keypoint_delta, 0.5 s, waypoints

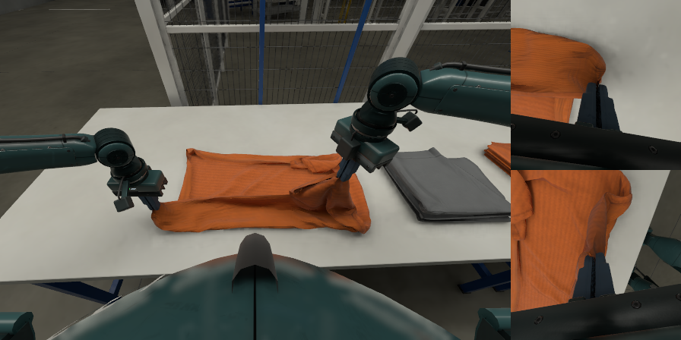R 204 343 295, -1 100 2, 43 2 -90, 2. L -278 467 291, -1 100 -1, -100 -1 1, 3. Base. Head 0 48. Camera 1341, 0 74 67, 100 0 0

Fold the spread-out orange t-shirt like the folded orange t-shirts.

R495495454501499495498499504 L503494489504501500495501500 E500500
